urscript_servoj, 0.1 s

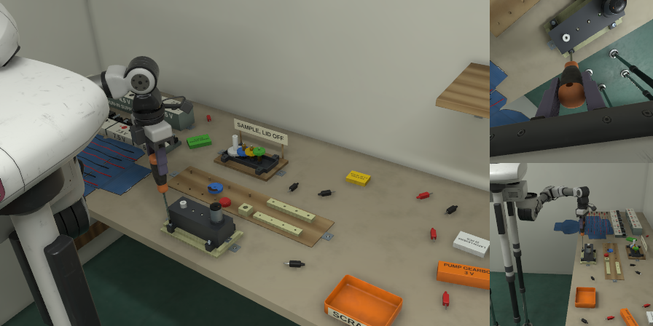R joints -74 94 74 131 76 99 148, 584 49 203, 0 -1 -100, -45 -89 1, 31. Torso joints 643. Camera -229 -677 892, 72 44 -55, 49 -87 -6
servoj([-1.2915, 1.6348, 1.2859, 2.2842, 1.3261, 1.7333, 2.5830])
rq_move(183)
set_torso([0.643])

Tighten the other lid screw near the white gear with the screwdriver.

servoj([-1.2902, 1.6337, 1.2914, 2.2833, 1.3301, 1.7340, 2.5867])
rq_move(203)
